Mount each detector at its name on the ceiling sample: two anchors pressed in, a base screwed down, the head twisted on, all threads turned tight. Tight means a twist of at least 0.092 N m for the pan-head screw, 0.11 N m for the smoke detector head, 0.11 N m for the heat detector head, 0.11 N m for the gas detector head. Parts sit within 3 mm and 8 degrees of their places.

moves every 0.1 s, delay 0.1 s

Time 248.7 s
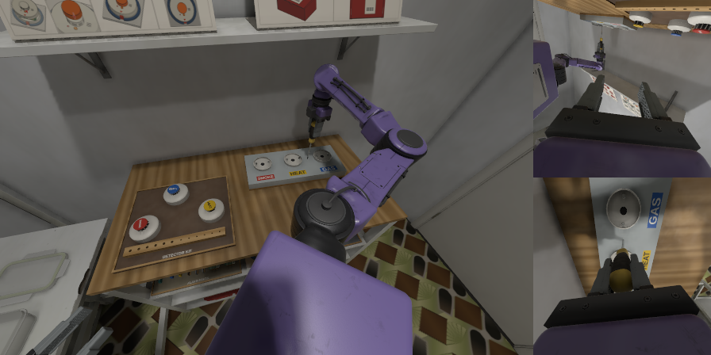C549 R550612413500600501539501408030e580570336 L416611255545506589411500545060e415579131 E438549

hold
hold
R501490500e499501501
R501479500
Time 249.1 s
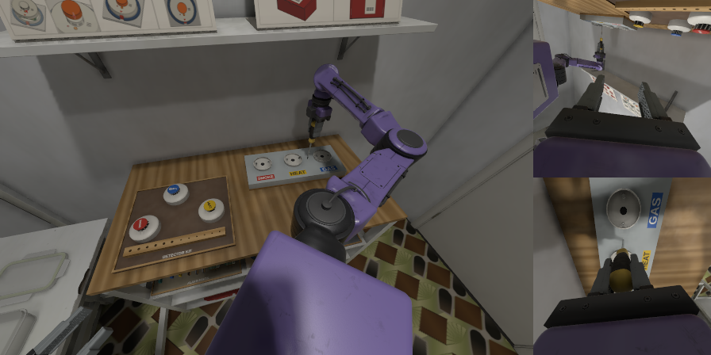C549 R550612413500600500539500408030e580570336 L416611255545506589411500545060e415579131 E438549

R500477501
hold
R499494499
R500498499
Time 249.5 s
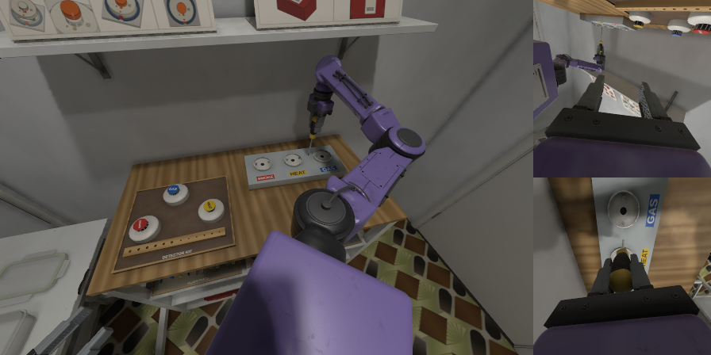C549 R550606413500600500539500408030e579569336 L416611255545506589411500545060e415579131 E438549

hold
hold
hold
R517500503
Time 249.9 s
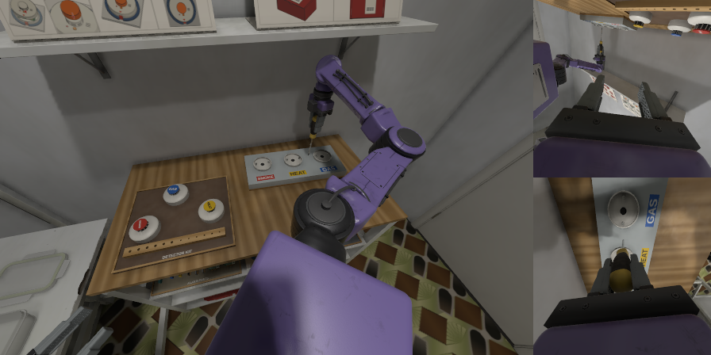C549 R550606413500600500539500408030e579569336 L416611255545506589411500545060e415579130 E438549

R533501506
R548502509
R551502510
R552502510
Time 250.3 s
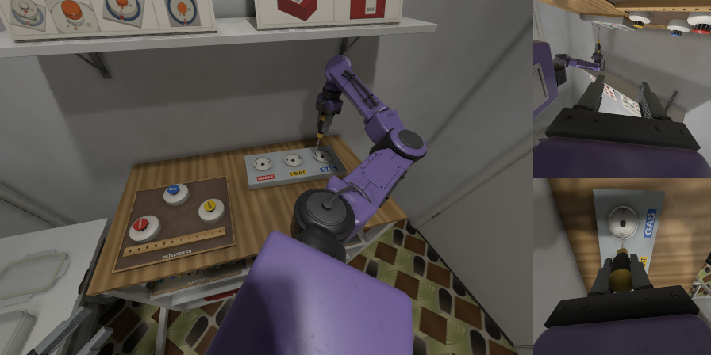C549 R560606415500600500539500408030e580570336 L416611255545506589411500545060e415579131 E438549

R548502509
R534504506
R518506503
R506508501
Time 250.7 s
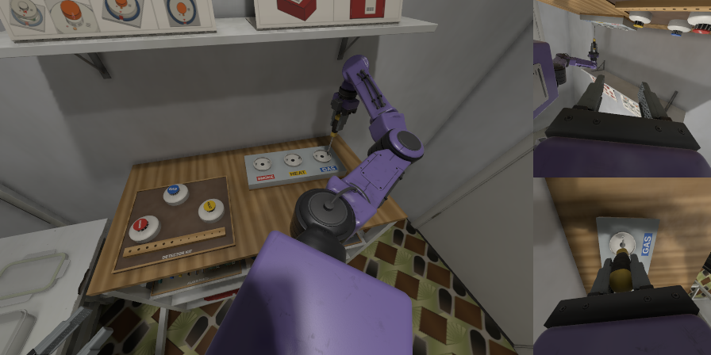C549 R575608418499600500539500408030e579571336 L416611255545506589411500545060e415579131 E438549

R501507500500503500500
R500505500500519500500
R501503499500538500500
R501503499500553500500e502493498
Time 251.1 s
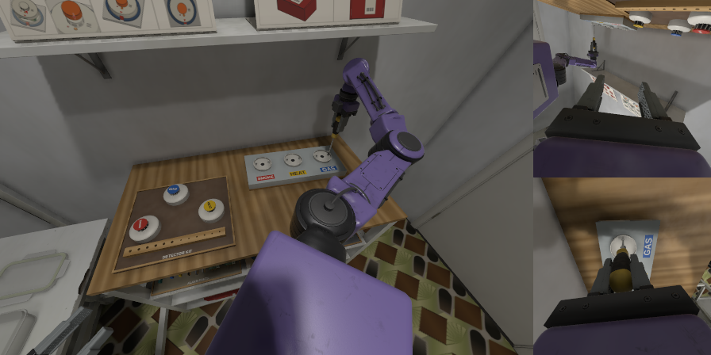C549 R576609418500600501530501405030e580572336 L416611255545506589411500545060e415579131 E438549

R501504500499559501500
R501504500499561501500
R501504499499561501500
R500504499499561500500
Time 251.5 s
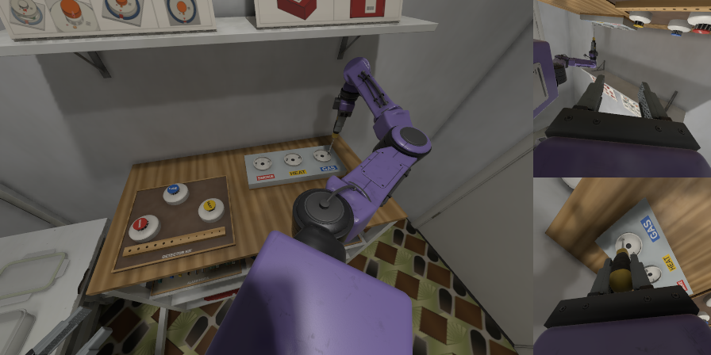C549 R576608418500600501465501406030e581568335 L416611255545506589411500545060e415579131 E438549

R500504499499561500500
R500503499499561500500
R499503499499558500500
R500503499499541501500e500492498
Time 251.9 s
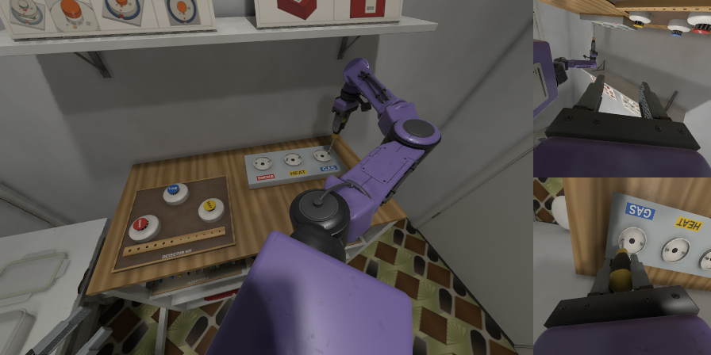C549 R576609417500600501413501451030e581562334 L416611255545506589411500545060e415579131 E438549

R499503500499523500500
hold
R499503500499502500500
hold
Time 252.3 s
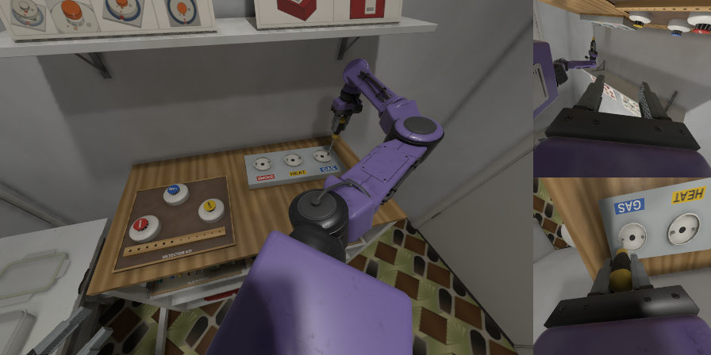C549 R576609417500600501402500478030e581560333 L416611255545506589411500545060e415579131 E438549

hold
R500503500499521500500
R499503500499542500500
R499503500499560500500
R498503500499565500500
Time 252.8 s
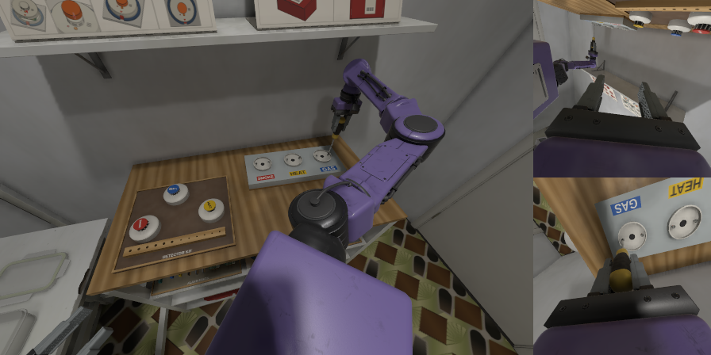C549 R576609417500600501400500496030e581559333 L416611255545506589411500545060e415579131 E438549

R498503500499567500500e494483501
R498503500499567500500
R498503500499567500500
R498503500500567500500
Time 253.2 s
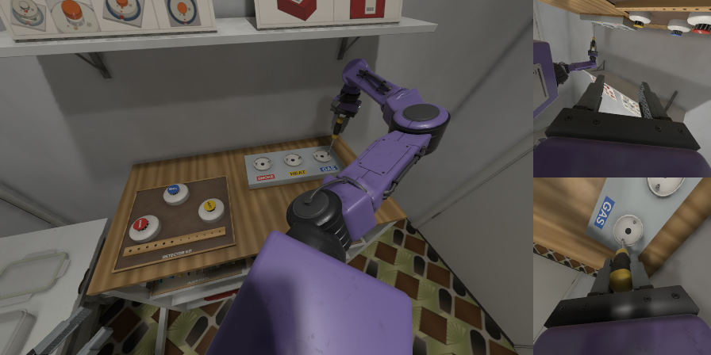C549 R576609417500600500425500566030e579552333 L416611255545506589411500545060e415579131 E438549

R498503500499567500500e491483502
R498503501499563500500
R498503501499546500500
hold
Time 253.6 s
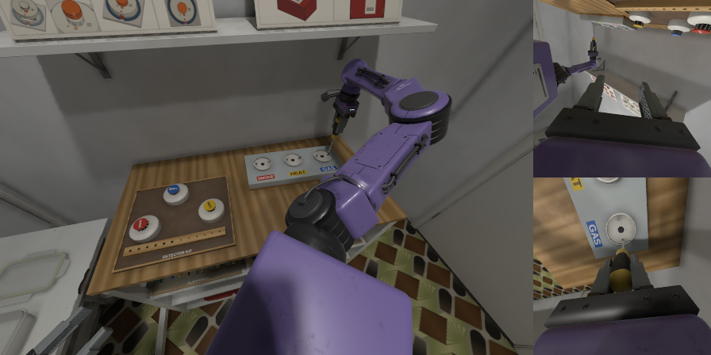C549 R575609417500600501491499600030e576546333 L416611255545506589411500545060e415579131 E438549

R499503500
hold
hold
R500500500499495500500
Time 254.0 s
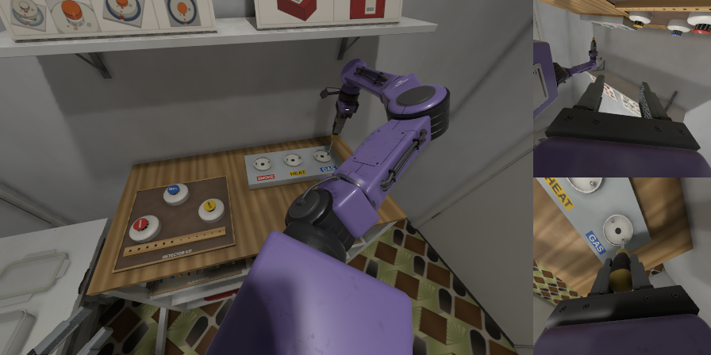C549 R575610417500600501512499599030e575545333 L416611255545506589411500545060e415579131 E438549

R500498500499486500500
R500498499499467500500
R501498499500449500500
R501498498500436500500e511519498
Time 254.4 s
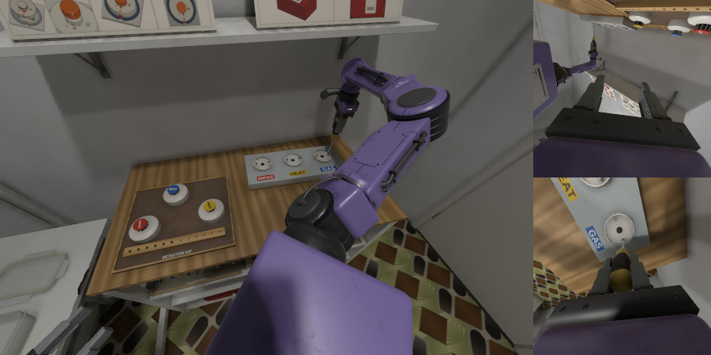C549 R575609416500600500491500600030e575545333 L416611255545506589411501545060e415579130 E438549

R502498499500432501500
R502499500500430500500
R502500501500430500500
R501501501500430500500e505520501
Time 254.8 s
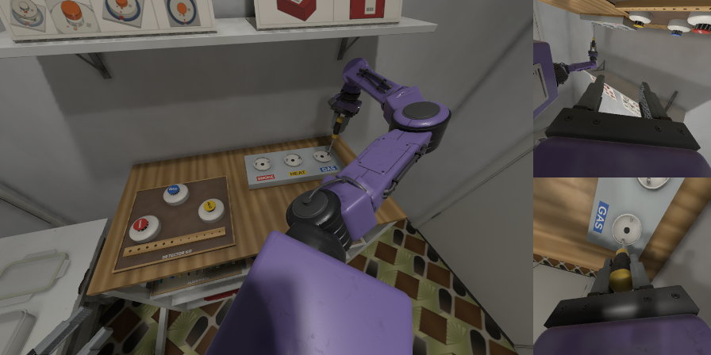C549 R576609417500600500423500564030e579552333 L416611255545506589411500545060e415579131 E438549

R501500501500430500500
R501500501500430500500
R501499501500430500500e502521504
R500500501500430500500
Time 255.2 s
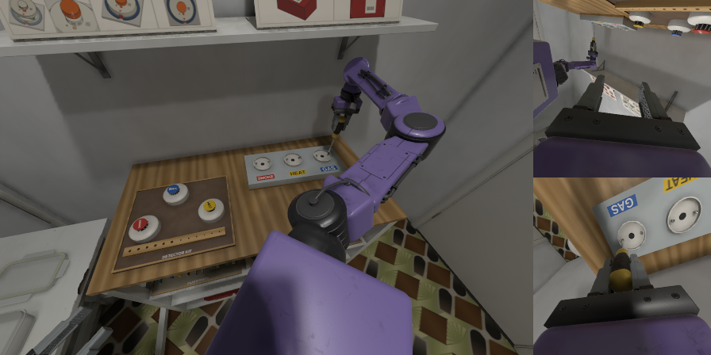C549 R576609417500600500401500488030e580558333 L416611255545506589411500545060e415579131 E438549

R500500502500430500500
R500500502500430500500
R499500502500429500500
R499499501500429500500
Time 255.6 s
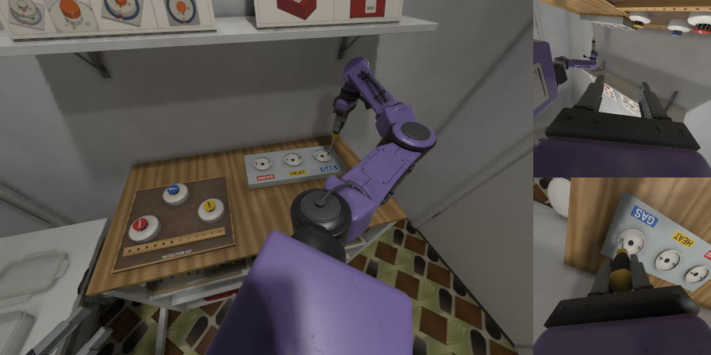C549 R576609418500600500440500420030e580564334 L416611255545506589411500545060e415579130 E438549

R498499501501429500500e499519504
R498499501500430500500
R498500501500430500500
R498500500500430500500
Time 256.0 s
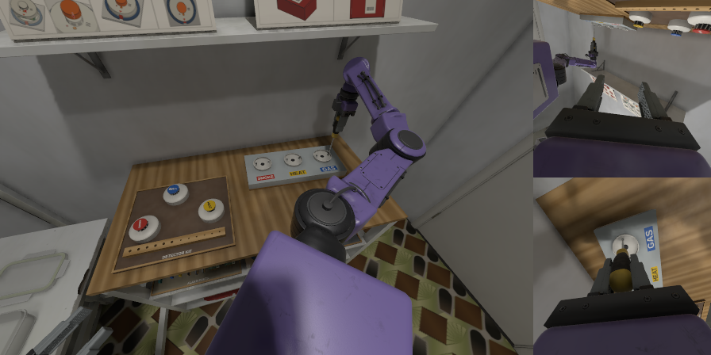C549 R576609418500600500518500402030e580570336 L416611255545506589411500545060e415579131 E438549

R498500500500430500500
R498499499500430500500
R498500499500430500500e496517502
R498500499500430500500
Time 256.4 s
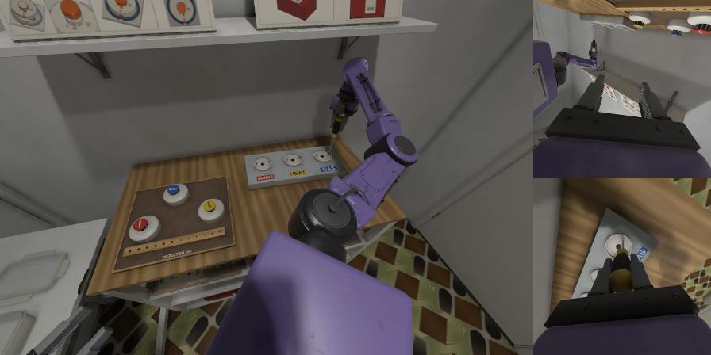C549 R575609418500600500584500445030e579575337 L416611255545506589411500545060e415579131 E438549

R498500499500433501500
R499501499500452501500
R500503499500478501500
R500504499500514500500
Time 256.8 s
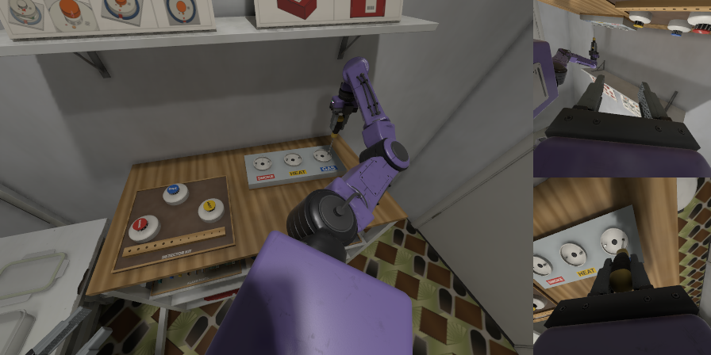C549 R575609418500600500599500511030e577579338 L416611255545506589411500545060e415579130 E438549

R500504500500542500500
R501503501500561500500
R502503502500564501500e503490498
R502503502499548501500
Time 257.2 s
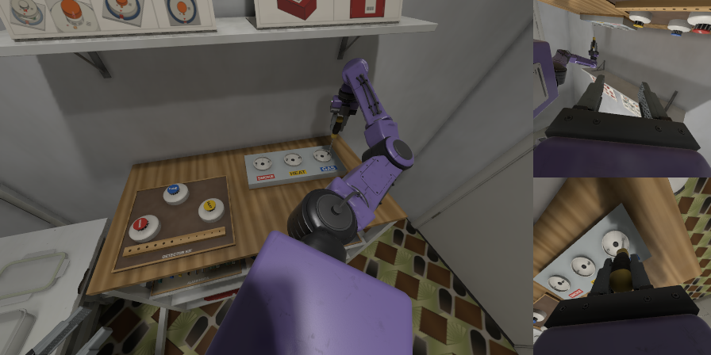C549 R575609418500600501595500468030e579578338 L416611255545506589411500545060e415579131 E438549

hold
R500503501499510500500
hold
hold
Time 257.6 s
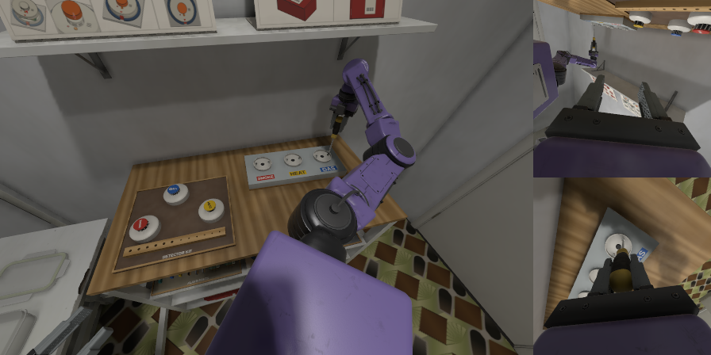C549 R575610418500600500580500440030e579576337 L416611255545506589411500545060e415579131 E438549

hold
R501503500500522500500
R502503500500543500500
R502503499500560500500
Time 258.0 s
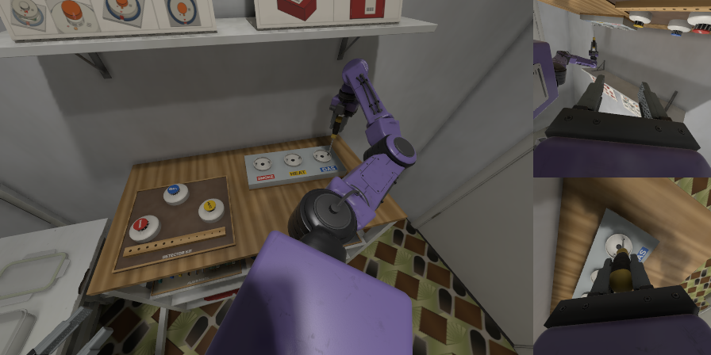C549 R575610418500600500573500432030e579576337 L416611255545506589411500545060e415579131 E438549

R502503499499565501500
R501503499499567501500e503486497
R501503499498567501500
R500503499498567500500
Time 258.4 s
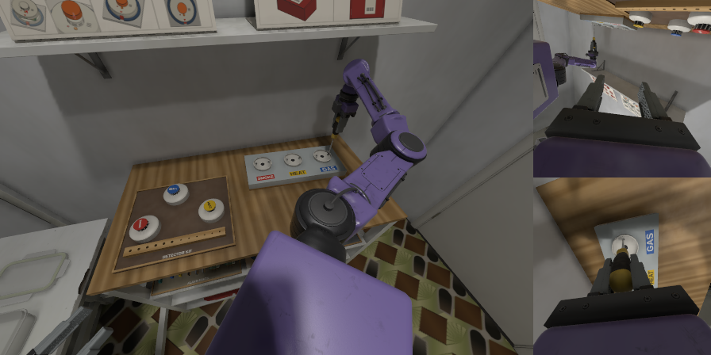C549 R576610418500600502509502400030e580571335 L416611255545506589411500545060e415579131 E438549

R499503499498567501500
R499503498498567501500e500486498
R499503499499567501500
R498503499499567502500
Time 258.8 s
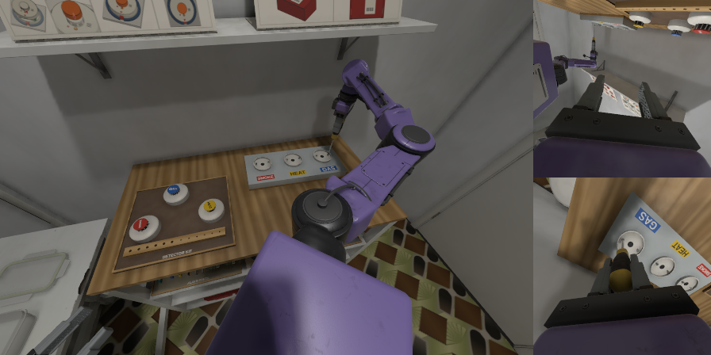C549 R576610418501600501437501422030e581566334 L416611255545506589411500545060e415579131 E438549

R498503500499567502500
R498503501499567502500
R498503501499567501500e496485501
R498503501500567501500
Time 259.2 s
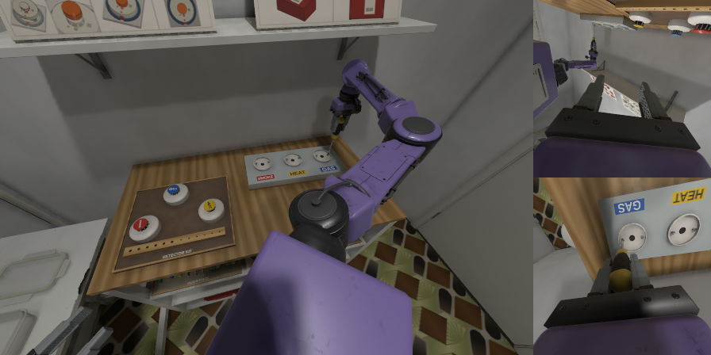C549 R576610417500600500401500487030e580561334 L416611255545506589411500545060e415579131 E438549

R499503501500567501500
R499502501500567501500
R499502502500567501500
R499502502500567500500e494484500
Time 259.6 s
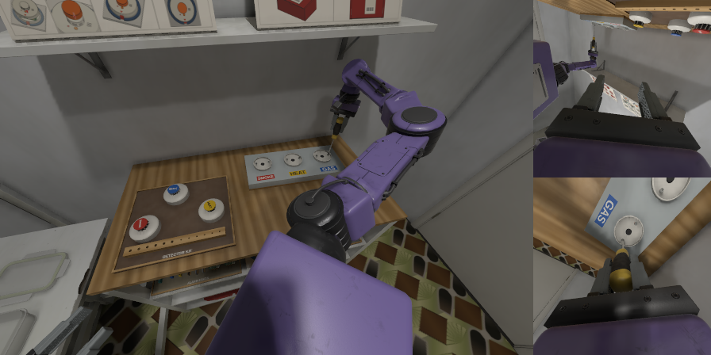C549 R575610417500600500419500559030e579555334 L416611255545506589411500545060e415579131 E438549

R499502502500567500500
R500502501500567500500
R500502501500562500500
R500500500
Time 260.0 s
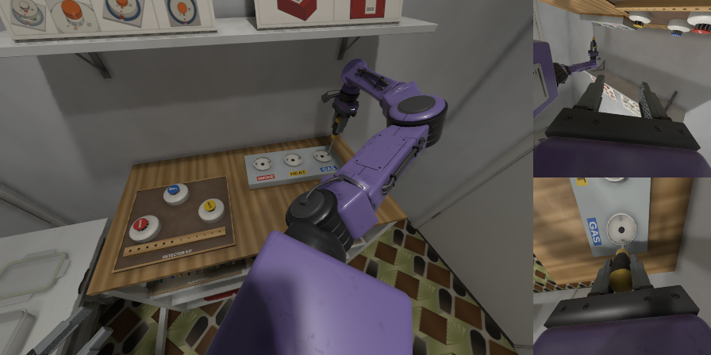C549 R575610417499600500482500598030e577549334 L416611255545506589411500545060e415579131 E438549

R500498500500512499500
R500498500500477499500
R501498500500452500500e508515497
R501499499500437500500
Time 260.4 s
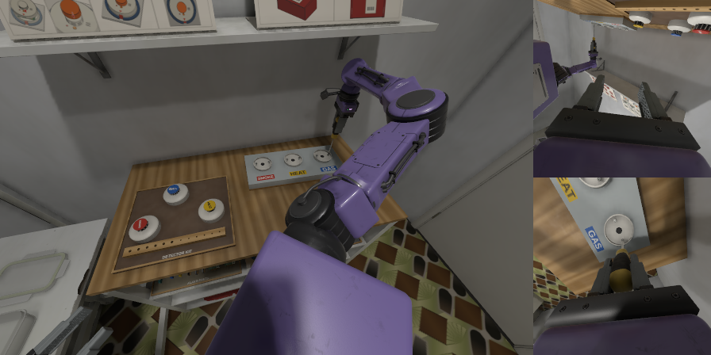C549 R575610417500600500491500600030e576547333 L416611255545506589411501545060e415579130 E438549

R501499500501432500500
R500500500500430500500
R500500500500429500500
R500500500500429500500e506522500
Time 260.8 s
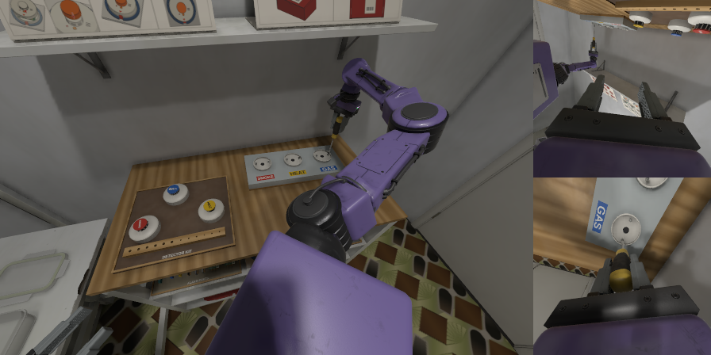C549 R575609417500600500423500564030e578553333 L416611255545506589411500545060e415579131 E438549

R500500500501430500500
R500500500501430500500
R500500500500430500500
R500500501500430500500
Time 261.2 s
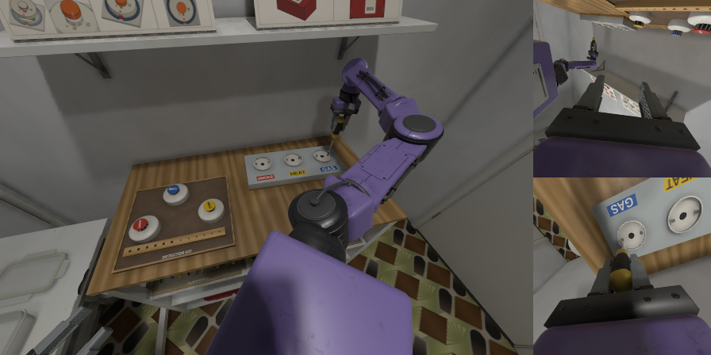C549 R575609417500600500401500488030e580559333 L416611255545506589411500545060e414579131 E438549

R499500501500430501500
R499500501500430501500e500520503
R499500500500429501500
R499500500500430501500
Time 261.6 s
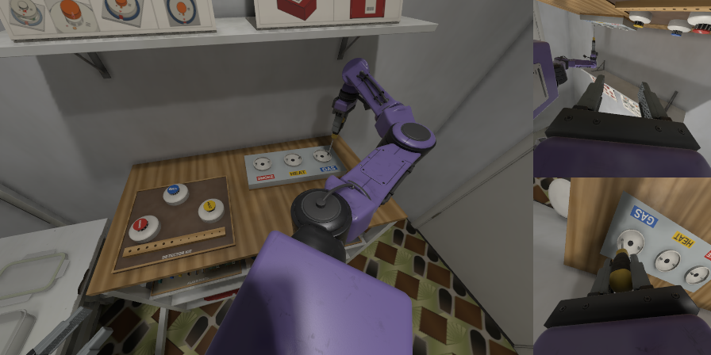C549 R576609417501600500440500420030e580565334 L416611255545506589411500545060e415579131 E438549

R499500500500430501500
R499500500500430501500
R499500500500429501500e497518504 Le500499500
R499500499500429500500
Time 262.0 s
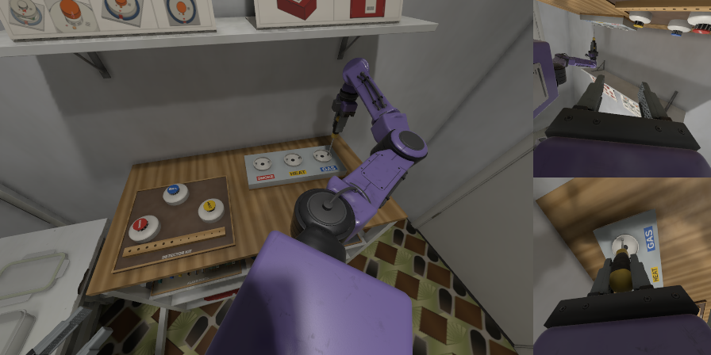C549 R575609418500600500517500401030e580570335 L416611255545506589411500545060e415579131 E438549

R499500499499430500500
R499501499499430500500
R500501499499430500500
R500501499499430500500e494515504
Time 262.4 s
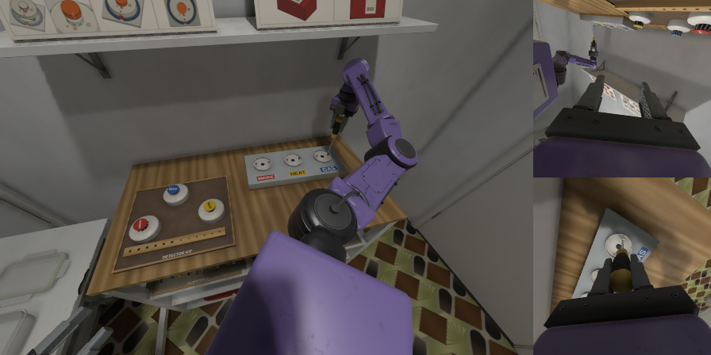C549 R575609418500600501584500445030e579576336 L416611255545506589411500545060e415579131 E438549

R501501498499433500500
R500502499499452500500
R500504500500478500500
R500504500500514500500
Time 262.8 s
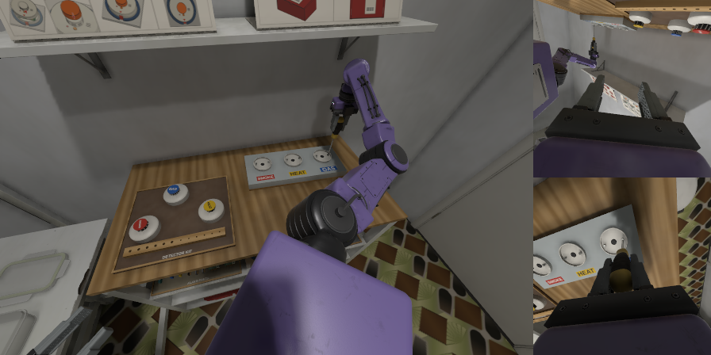C549 R575610417500600500599500511030e578581337 L416611255545506589411500545060e415579131 E438549

R500503500499542500500
R501502500499561500500
R501502500499564500500e504488497
R501502500499548500500
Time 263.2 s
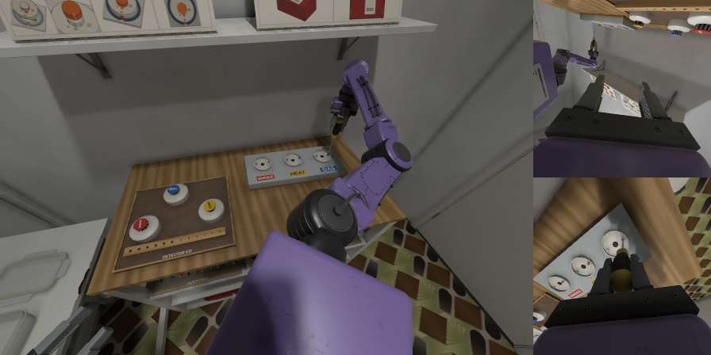C549 R575610418500600501595500468030e578579337 L416611255545506589411500545060e415579131 E438549

hold
R501502500499510500500
hold
hold
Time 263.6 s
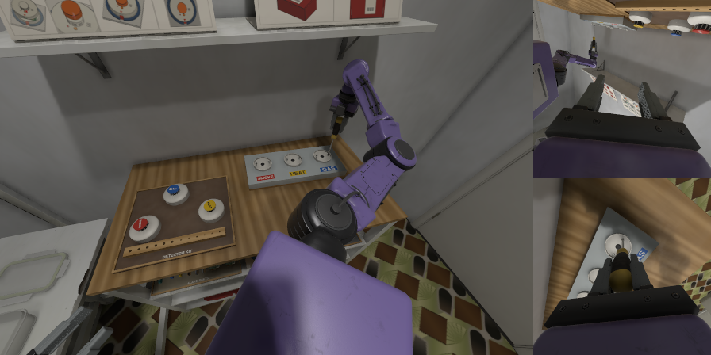C549 R575610418500600501580501440030e579577336 L416611255545506589411500545060e415579131 E438549

R501502500499522500500
R501502500499543500500
R501502499499561500500
R501502499499566500500
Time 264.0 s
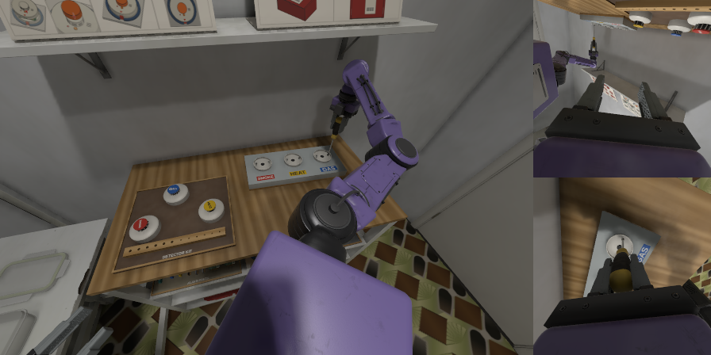C549 R575610418500600501561501421030e580576336 L416611255545506589411500545060e415579131 E438549

R501502499499567500500e502487498
R500502500498567501500
R500502500498567501500
R500502499499567501500
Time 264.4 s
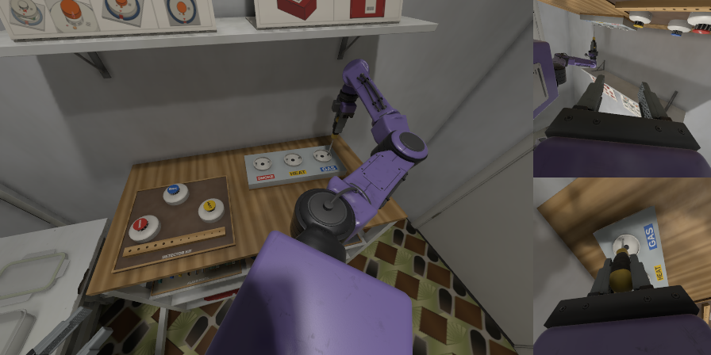C549 R576610418500600501490501401030e581571335 L416611255545506589411501545060e415579131 E438549

R500502499499567501500
R500502499499567501500e500485498
R499502500499567501500
R499502500499567501500
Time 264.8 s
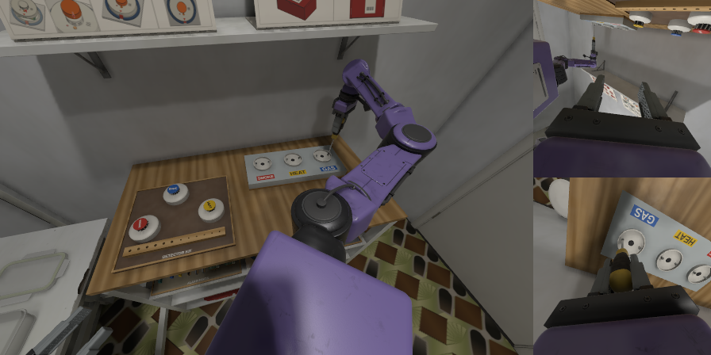C549 R576610417500600501424501435030e581565334 L416611255545506589411500545060e415579131 E438549

R499502500499567501500
R499502500500567501500
R499502500500567501500e498485499
R499502501500567500500
